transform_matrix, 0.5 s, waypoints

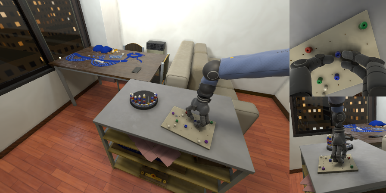R 679 -263 25, 1 -1 -100, -83 -55 -1, 18, tips 0 -21 158, 15 20 160, -15 20 160. Base. Camera 142 2 623, 79 8 -61, 9 -100 0
matrix: 0.551 -0.834 0.012 0.679 -0.834 -0.551 -0.007 -0.263 0.013 -0.006 -1.000 0.025; gripper: 0.018; thumb: 0.000 -0.021 0.158; index: 0.015 0.020 0.160; middle: -0.015 0.020 0.160
base: 0.000 0.000 0.000

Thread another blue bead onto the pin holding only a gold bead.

matrix: 0.549 -0.836 0.011 0.679 -0.836 -0.549 -0.007 -0.263 0.012 -0.005 -1.000 0.021; gripper: 0.017; thumb: 0.000 -0.019 0.158; index: 0.015 0.017 0.160; middle: -0.015 0.017 0.160
